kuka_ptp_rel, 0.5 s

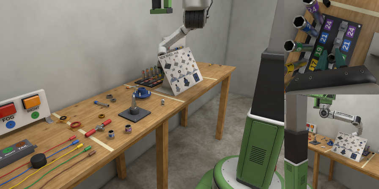R joints 70 86 -127 82 -124 52 98, 760 -363 46, 20 -42 -88, -90 -44 0, 25. Torso joints 578. Base. Camera -144 1046 567, 58 -71 -40, -78 -62 -5

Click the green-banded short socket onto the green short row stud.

PTP_REL {A1 -0.13, A2 -1.04, A3 -0.21, A4 -0.84, A5 -1.03, A6 -0.52, A7 0.45}
GRIP(0.0)
